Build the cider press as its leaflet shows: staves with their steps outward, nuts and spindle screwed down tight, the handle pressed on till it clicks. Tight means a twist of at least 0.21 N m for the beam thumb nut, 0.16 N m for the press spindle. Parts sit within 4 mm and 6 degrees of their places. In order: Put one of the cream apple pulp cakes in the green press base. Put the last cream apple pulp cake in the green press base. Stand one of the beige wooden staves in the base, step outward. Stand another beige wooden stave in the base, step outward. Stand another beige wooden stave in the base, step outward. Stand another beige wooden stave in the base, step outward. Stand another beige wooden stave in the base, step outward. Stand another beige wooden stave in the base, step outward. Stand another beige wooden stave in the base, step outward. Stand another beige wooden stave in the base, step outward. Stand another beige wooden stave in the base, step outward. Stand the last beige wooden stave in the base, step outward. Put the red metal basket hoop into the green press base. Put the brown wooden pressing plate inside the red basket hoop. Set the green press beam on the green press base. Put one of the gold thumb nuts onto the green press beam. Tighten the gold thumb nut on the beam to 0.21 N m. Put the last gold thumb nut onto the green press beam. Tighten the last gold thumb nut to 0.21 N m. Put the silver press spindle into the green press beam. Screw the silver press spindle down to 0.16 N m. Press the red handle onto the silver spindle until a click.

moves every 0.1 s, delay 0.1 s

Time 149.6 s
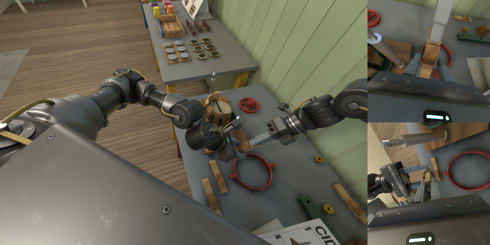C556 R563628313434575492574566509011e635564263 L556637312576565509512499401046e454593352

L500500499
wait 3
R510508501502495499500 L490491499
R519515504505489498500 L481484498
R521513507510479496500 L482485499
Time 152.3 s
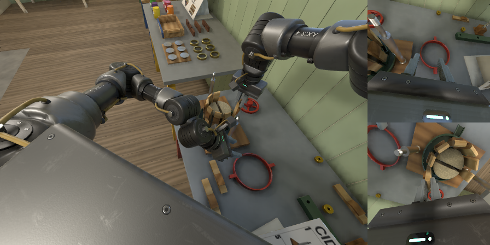C556 R558624355500600500424500565011e575532297 L551633311576565509512499401046e453589354

hold
hold
hold
hold
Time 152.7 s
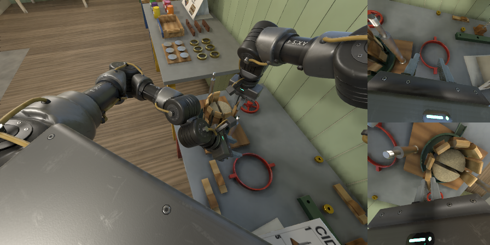C556 R557627356500600500424500565011e573536298 L551633311576565509512499401046e453589354

R500502500
R500505500
R500508500
R500509500
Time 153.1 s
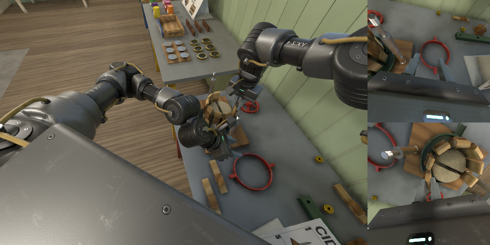C556 R557628356500600500424500566011e573537298 L551633311576565509512499401046e453589354

R500510500
R500512500
R500515499e500517502
R500516500 Le500499500
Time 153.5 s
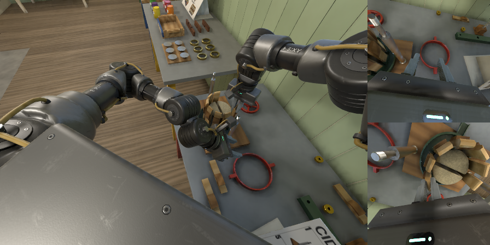C556 R557632356500600500424501565011e573540298 L551633311576565509512499401046e453589354

R500511500
R500506500
hold
hold
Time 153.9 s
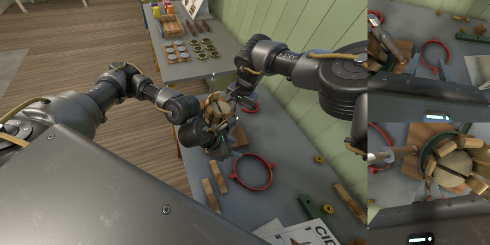C556 R557636356500600500424500566011e573545299 L551633311576565509512499401046e453589354

hold
R500501500500500500523
hold
hold
hold
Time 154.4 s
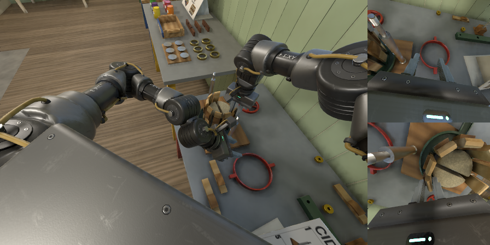C556 R557636356500600500424500566028e573545299 L551633311576565509512499401046e453589354

hold
hold
hold
hold
R500481499500499500512 L489486518
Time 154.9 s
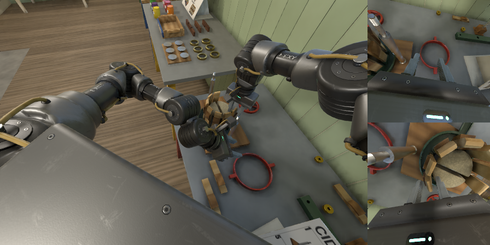C556 R557636356500600500424500566034e573545299 L551633311576565509512499401046e453589354

R500461497500497500500 L478471535
R499445488501491501500 L470459549
R494445474501484501500 L469459548
R492452459500478500500e534449480 L470459549
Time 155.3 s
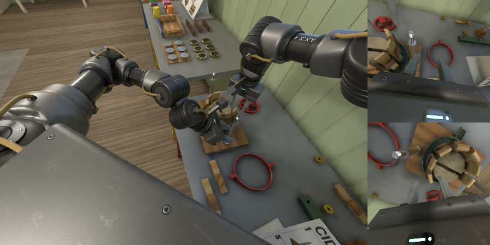C556 R557622353500600501420499560046e576536297 L543623324576565509512499401046e443578358

R489464448499476500500e530457480 L472459548500501501500
R484486441497477500500e525473484 L472459548
R481506440496479501500 L471459548500500500500
R480528444496480500500 L470459549
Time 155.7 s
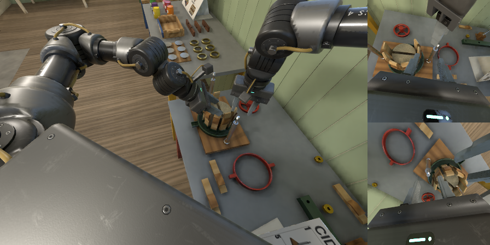C556 R552611334500600500406500534046e588520290 L532607343576565508511499401046e423562359

R482542451498481500500 L472462546
R483552456499480500500 L482474531e478482492
R484554460500480501500
R485556462500480501500 L500499501
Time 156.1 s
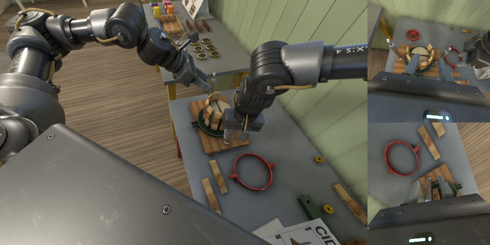C556 R545627316501600498400501508046e592526291 L523595357576565508511499401046e409553354

R486557463501481501500e491539511
R486556464502481501500
R486552466502482501500
R490534476501487500500
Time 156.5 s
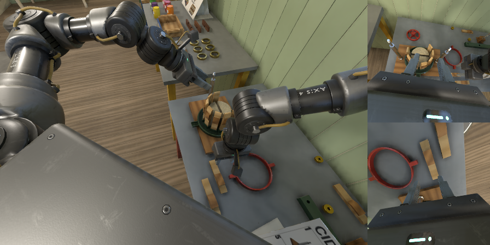C556 R539651300500600500402500480046e588545296 L523595357576565508512499401046e409552354

R496514489
R500502498
hold
hold
hold
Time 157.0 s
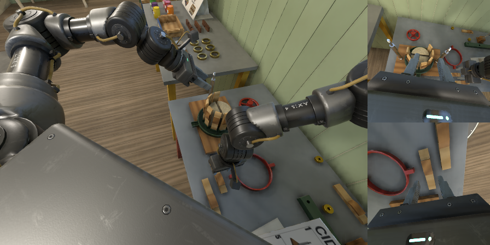C556 R538655298500600500403500475046e586548296 L523595357576565508512499401046e409552354

R500516501
R501531501500500501500e505536498
R501539500e505544497
R501534500e504537496
R500527500
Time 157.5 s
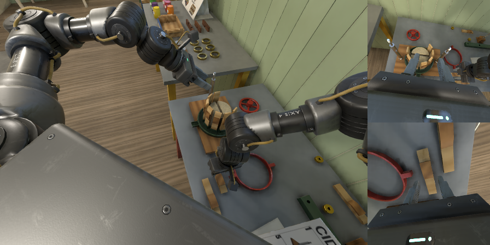C556 R538663298500600500403499475046e588558296 L523594357576565508512499401046e409552354

R500519499
R500511499
hold
hold
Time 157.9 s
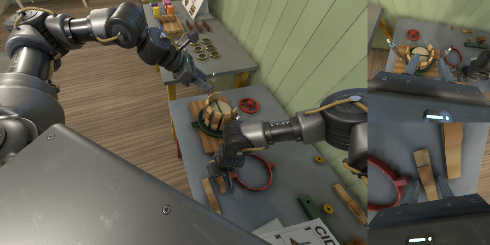C556 R538672298499600500403499475046e587566295 L523595357576565508512499401046e409553354

hold
hold
R500500500500500500460
R500500500500500500460
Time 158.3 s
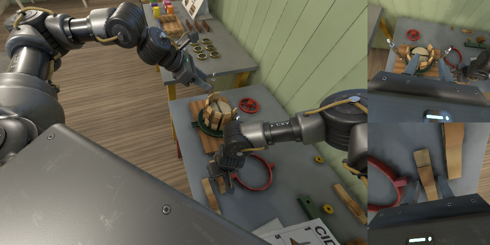C556 R538672298499600500403499475042e587566295 L523595357576565508512499401046e409553354

R500500500500500500460
R500500500500500500472
hold
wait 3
R501482499499504501500 L511507486510509504488
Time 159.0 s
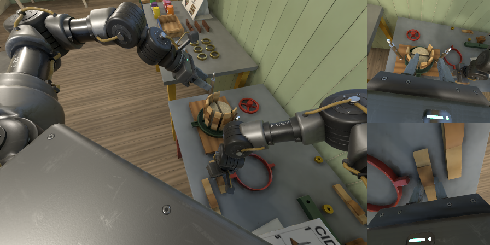C556 R538672298499600500403499475027e587566295 L523595357576565508512499401046e409553354

R504466499498508503500 L522513472520518508500
R512461500495517508500 L531518462527525511500
R521470500491525512500 L532518462527526512500
R529478503486530514500 L531518462527526512500
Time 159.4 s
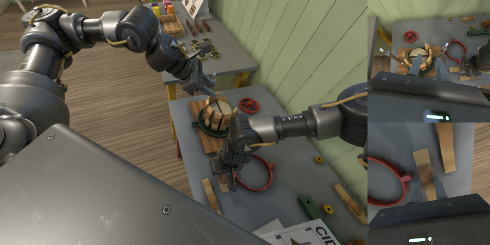C556 R541662298493600497401493489027e600559291 L531600347571570508488524404034e426551360

R532482508484530514500 L530517463527525511500e569488509
R534485514482529513500 L528517463527525510500e574486505
R535486518482529513500 L528517463527525510500e578485499
R535488520482528513500 L528517463527526510500
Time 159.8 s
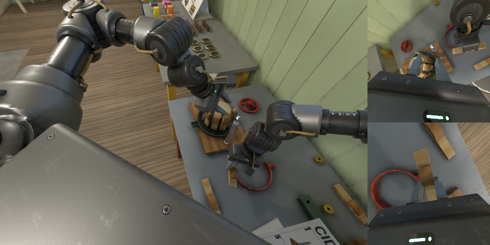C556 R551655300474595485406479526027e614558283 L540606335565575511457548423034e445548362

R535489521482528512500 L529517463528526510500
R532488523482528512500 L529517463528525510500e584480476
R529486524482528512500 L527516466526523509500e582474468
R524483524482529512500 L517510477518515506500
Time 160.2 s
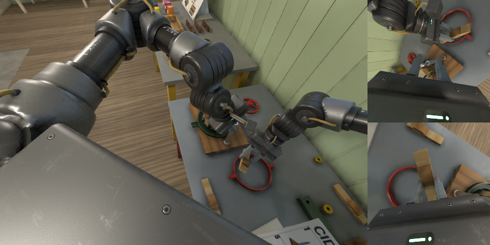C556 R565650309449583477430476568027e624562274 L553613319559578519428562469034e483540353

R518479524482528512500 L507503490508507503500
R507472523481527512500
R498468522481524512500
R496476514487516509500
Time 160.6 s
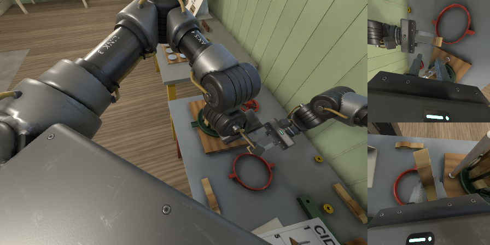C556 R571641318429567481463487592027e625564273 L556615315558578522423562484034e489538350

hold
R500498500
hold
hold
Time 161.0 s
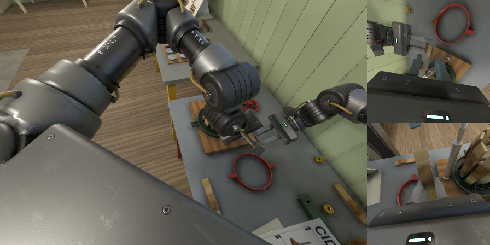C556 R571637321423561483473493596027e625565273 L556615315558578522423562483034e489538351

hold
hold
L500500500
hold
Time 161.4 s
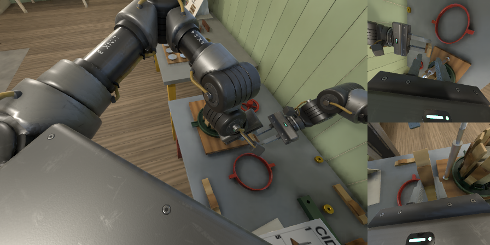C556 R571637321423561483473493596027e626565273 L556615315558578522423562483034e489538350

hold
L507511503
L514521505
L518527507
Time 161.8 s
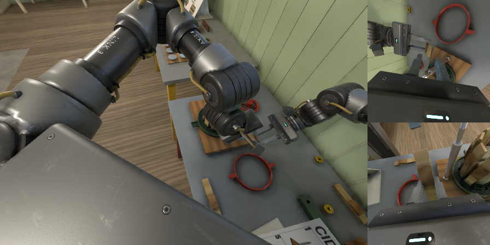C556 R571637321423561483473493596027e626565273 L557615316558578522423562483034e489539351

L517523507
L513518506
L509513504500500500500
L505508501
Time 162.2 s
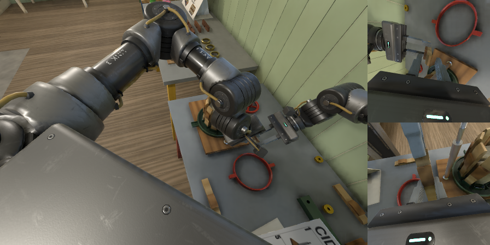C556 R571637321423561483473493596027e625565273 L563625318558579522423562483034e490550351

hold
hold
hold
hold
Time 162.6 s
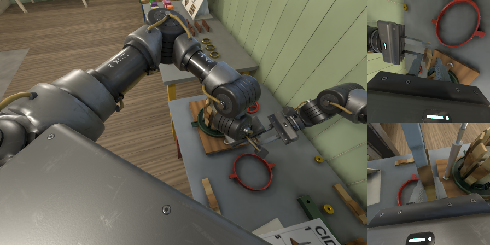C556 R571637321423561483473493596027e625565273 L564627318558579522423561483034e490552351

hold
L500500500500500500466
hold
hold
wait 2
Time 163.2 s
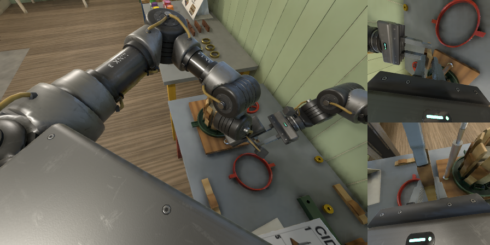C556 R571637321423561483473493596027e625565273 L564627318558578522423562483012e490552351

L499500500
hold
hold
R500500500500500500519
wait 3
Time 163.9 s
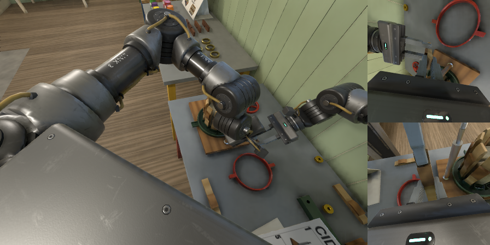C556 R570637321423562483473493596036e625565273 L564627319558579522423562483011e490552351

hold
hold
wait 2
R515490496502497499500 L493506501499501504500
R530481490505493497500 L488510505498503509500
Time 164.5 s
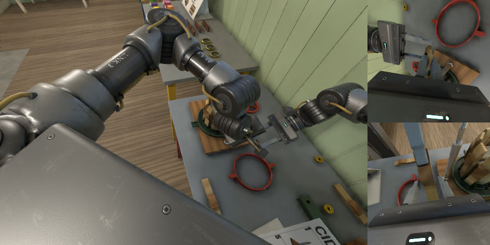C556 R571637321423562483473493596046e625565273 L564627318558579522423561483011e490552351

R535481474510485493500 L497504517498505516500
R526492457514476491500e520463481 L512490530497507521500
R506504451515471489500e514470484 L522478542497508522500
R487511455514469488500e503479496 L522474549496508520500
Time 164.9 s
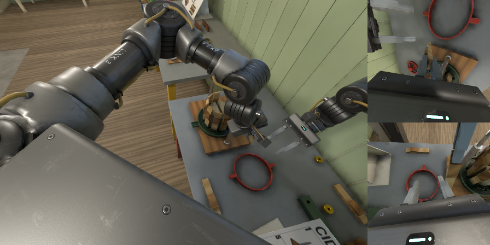C556 R582632310434571476451483586046e631555268 L565627326540590516410542487011e490549351

R467517463514469487500 L514475556496508518500
R457519470514469487500 L506477560496509517500
R450521474515470488500 L497482563496510517500e527478478
R449522475515470488500 L491489560495511517500e536482470
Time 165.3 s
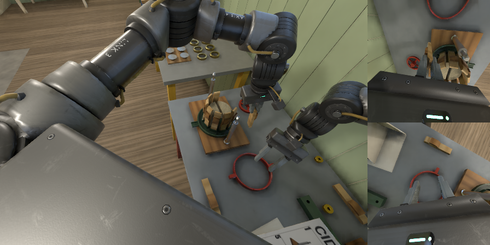C556 R569638296459585469419481555046e630549269 L570618347518598507402518497011e497538346

R448522474516470489500 L483503549496509514500e532496475
R448521476517470490500 L479518534497507510500e519511487
R446521476518470491500 L479531519499504506500
R445520478519470491500 L486531509
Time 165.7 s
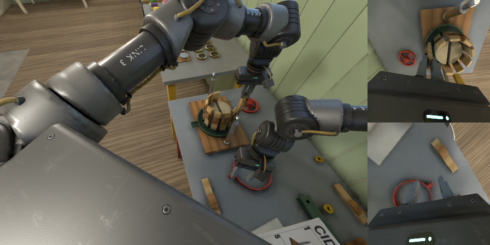C556 R547648286485597479401487510046e609551287 L562622365501600500400501508011e507537338

R445520477519471491500 L494520502
R449518478519472493500 L498508499
R466511485513481496500
R485504493
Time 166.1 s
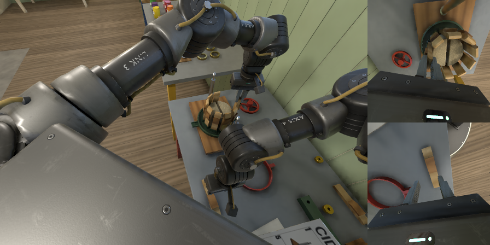C556 R530654278499600498403498476046e585555297 L561628365500600500400500508011e507540339

hold
hold
R501500500
hold
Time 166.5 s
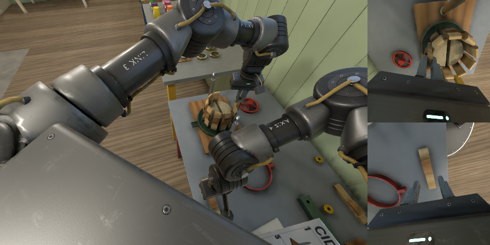C556 R528655278499600500404499472046e577556298 L561628365500600500400500508011e507540339

hold
R500501499 L499499500
R500501499500500499500
hold
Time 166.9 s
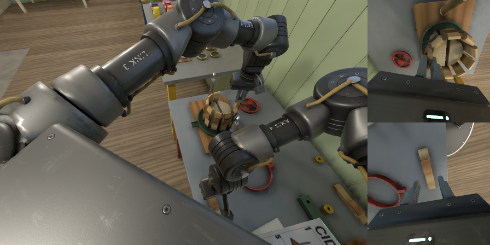C556 R528655278499600500404499473046e578557298 L561627365500600500400500508011e507540339

hold
hold
R501516500 L500502499499500500500
R501532500e506535496 L501504499
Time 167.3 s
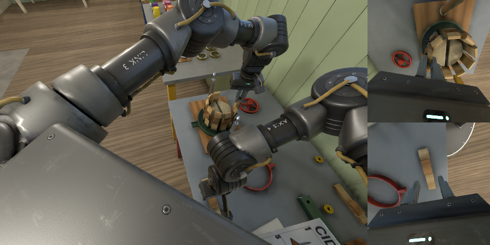C556 R528655277500600500404500473046e577557298 L561627365500600500400500508011e507540339

R501539500e509546493 L501507500499501501500
R501534500e508540492 L501509500
R501526499 L500511500
R500519499 L500512499
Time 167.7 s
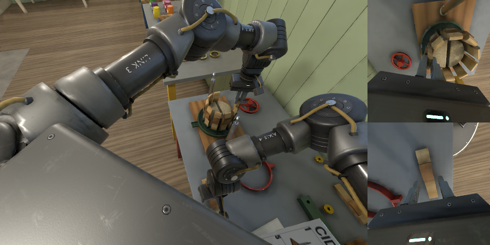C556 R528668277500600500404500473046e579570296 L561630365499600499400499509011e508542338

R499511500 L499514500
L500515500
L500511500
hold
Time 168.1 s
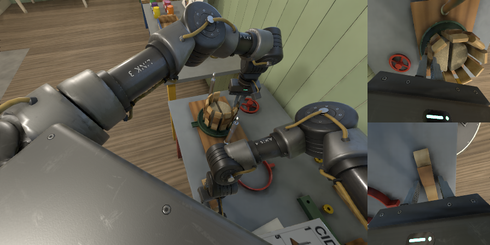C556 R528672278500600500404500472046e579575295 L561636365500600499400500509011e509546338

hold
hold
hold
hold
L500500500
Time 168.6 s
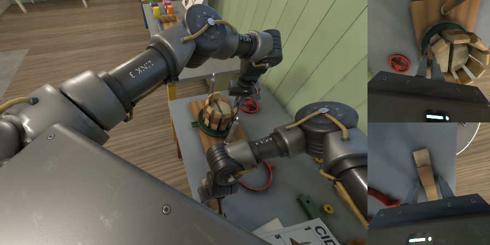C556 R528672277500600500404500473046e579575295 L561636365500600499400500509011e509547338

hold
L500500500
hold
R501500500
hold
R500500500500500500460 L500500500500500500523
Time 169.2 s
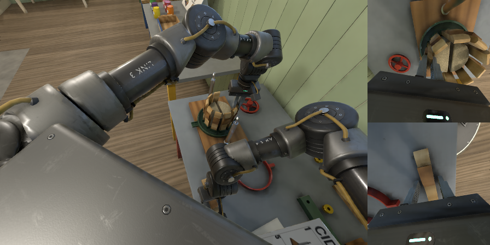C556 R528672277500600500404500473046e579575295 L561636365499600499400500509011e509547338

R500500500500500500460
R500500500500500500460
R500500500500500500464
hold
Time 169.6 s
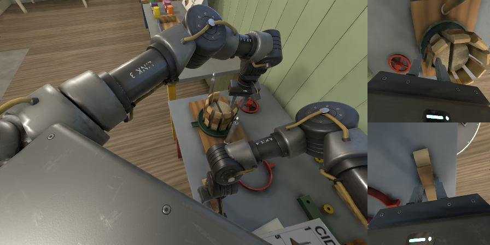C556 R528672278500600500404500473027e579575295 L561637365499600499400500509034e509547338

hold
hold
hold
R504482500499503501500 L501483499500500499500
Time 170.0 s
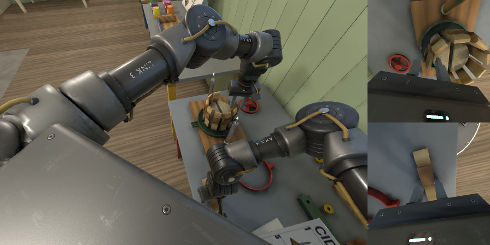C556 R528672278500600500404500473027e579575295 L561637365499600499400500509034e509547338

R511465502498508502500 L502467497500499498500
R529460505495519504500 L509457486502497492500
R547468507492528506500 L517462472504496485500
R561479510491532507500 L526472459506495480500
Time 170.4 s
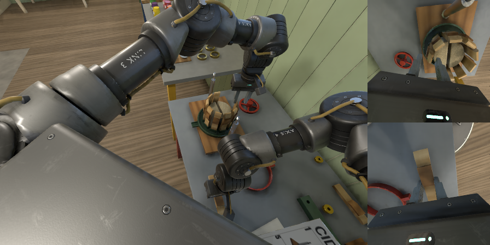C556 R535661279497600496401496488027e587567295 L563625362506600501400506507034e506540340

R565486511491532507500e586483455 L530484451506494478500
R567492510491530506500e577487449 L530492444505493478500e483505511
R567494510491530506500e569489445 L526494442504493477500e491508507
R566495510491530507500e559491443 L520496441504494477500
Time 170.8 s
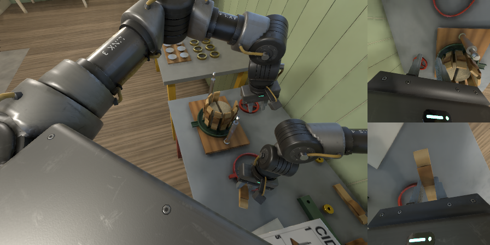C556 R562655283483598488407488534027e625559274 L575618341536593511407536500034e493537348

R566495512491531508500 L513500440503493476500
R563494516490531509500 L506502440502493475500
R558492522488532510500 L501503441501493475500
R549484533487533511500 L496504441501494474500
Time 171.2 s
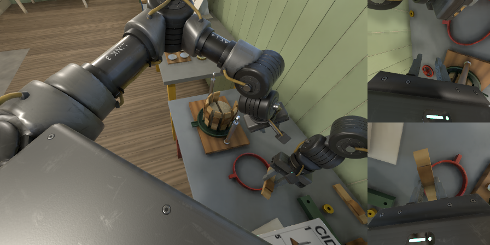C556 R584654288468594486427485566027e639558258 L578618321559579518421561494034e493543349

R538474543486534512500 L494504444501495475500e523532486
R521461549486533513500 L495502462500497483500
R507456547487530513500
R499468531492519509500
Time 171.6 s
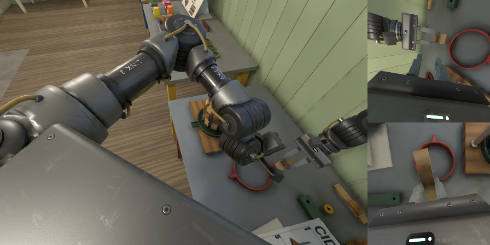C556 R597643303447584488465491593027e641556254 L576620303577560522441580490034e500554345

R498485514496508504500
R499497502 L499500500
hold
hold
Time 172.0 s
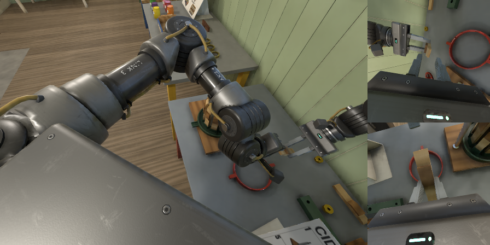C556 R597637309441580490477495597027e640555257 L576620303577560522441580490034e501554345

hold
L510508504
L521516507500501499500
L526520509
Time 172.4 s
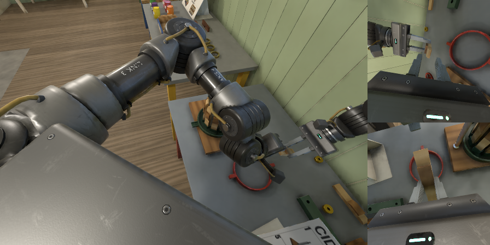C556 R597637309441580490477494597027e640555257 L580622304577560522441580490034e500558345

R500500500500500501500 L523517508
L518513505
L513510503
R500499500 L508506501
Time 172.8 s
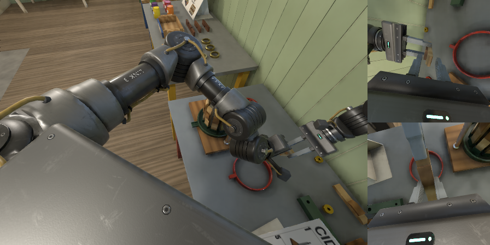C556 R597637309441580490477494597027e640555257 L587628306578559522441580491034e499563345

hold
hold
hold
hold
L500499500500500500466
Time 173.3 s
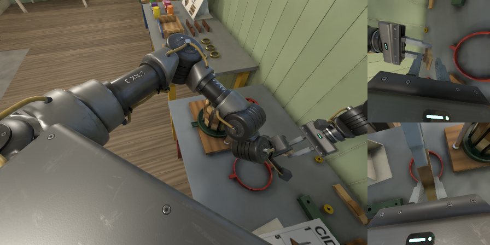C556 R597637309441580490477494597027e640555257 L588629306578559522441580491034e499564345

hold
hold
hold
hold
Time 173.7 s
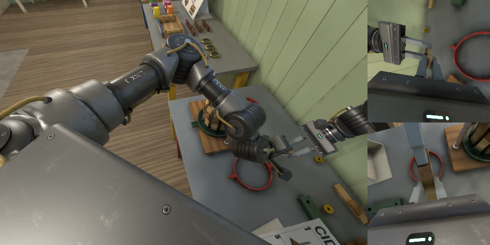C556 R597637309440580490477494597027e640555257 L588629307578559522441580491011e499564345

hold
hold
hold
R500500500500500500519
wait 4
